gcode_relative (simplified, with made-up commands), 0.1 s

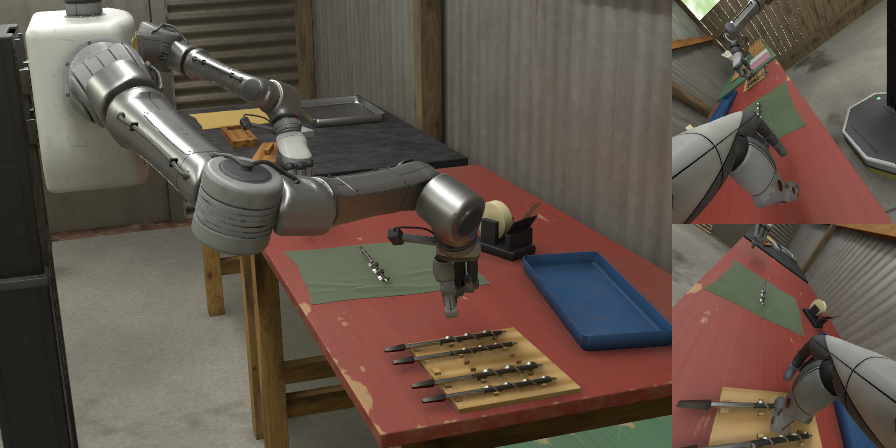R 571 -388 62, 3 -1 -100, 44 90 0, 14, tips 16 29 122, 18 73 123, 7 47 80, -11 43 71. L 453 278 78, 0 0 -100, -11 99 0, 26, tips 14 -22 134, 17 -80 135, 7 -47 80, -10 -43 72. Base. Camera 49 -1749 680, 23 92 -31, 97 -25 -4

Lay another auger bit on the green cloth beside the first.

T1 G91 G1 X0.8 Y-20.5 Z-0.2 A-0.1 B0.2 C3.7 S14.5
T2 G91 G1 X0.0 Y0.0 Z0.0 A0.0 B0.0 C0.0 S26.0
